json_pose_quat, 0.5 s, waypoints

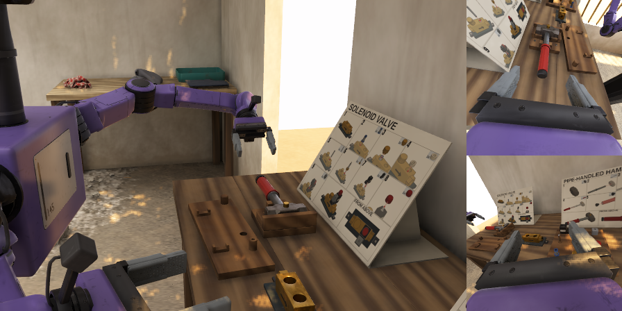R 430 -413 1030, 86 50 -7, 50 -87 -2, 94. L 575 387 933, 15 -86 -48, -99 -17 0, 94. Base. Camera 456 -832 1329, 4 95 -32, 100 -4 0
{"right": {"position": [0.430, -0.413, 1.030], "rotation": [0.185, -0.709, -0.181, -0.656], "gripper": 0.094}, "left": {"position": [0.575, 0.387, 0.933], "rotation": [0.328, 0.657, -0.557, 0.389], "gripper": 0.094}, "base": [0.000, 0.000, 0.000]}

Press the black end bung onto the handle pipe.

{"done": true}
